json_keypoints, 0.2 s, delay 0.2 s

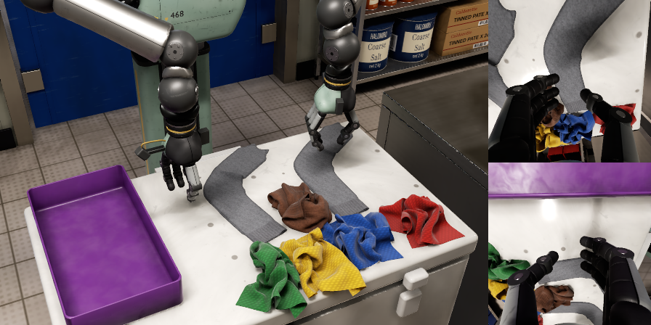R 568 -211 960, 0 0 -100, -100 -6 0, 34, tips 0 -27 145, 23 25 146, 0 25 146, -23 25 146. L 554 155 968, -2 -2 -100, 37 93 -2, 33, tips 0 26 145, 23 -25 147, 0 -25 147, -23 -25 147. Base. Camera 1524 -527 1780, -72 34 -60, 43 90 0
{"right": {"points": [568.1, -210.9, 1080.2, 594.8, -209.1, 960.2, 540.7, -212.6, 960.3], "thumb": [0.0, -27.2, 145.2], "index": [23.0, 24.8, 146.1], "middle": [0.0, 24.7, 146.5], "ring": [-23.0, 24.6, 146.2]}, "left": {"points": [556.2, 156.6, 1087.9, 564.0, 179.2, 967.4, 544.3, 130.0, 968.5], "thumb": [0.0, 26.2, 144.5], "index": [23.0, -24.7, 146.5], "middle": [0.0, -24.5, 146.7], "ring": [-23.0, -24.8, 146.6]}, "base": [0.0, 0.0, 0.000]}

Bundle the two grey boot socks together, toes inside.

{"right": {"points": [595.8, -217.1, 1075.0, 621.7, -213.3, 954.8, 568.1, -220.7, 955.2], "thumb": [0.0, -27.1, 145.3], "index": [23.0, 24.4, 146.0], "middle": [0.0, 25.4, 146.9]}, "left": {"points": [501.8, 227.0, 1089.4, 506.9, 252.5, 969.3, 493.7, 200.7, 969.6], "thumb": [0.0, 26.5, 144.5], "index": [23.0, -23.9, 146.6], "middle": [0.0, -24.7, 146.7], "ring": [-23.0, -25.0, 146.6]}, "base": [-0.2, 0.0, 0.000]}
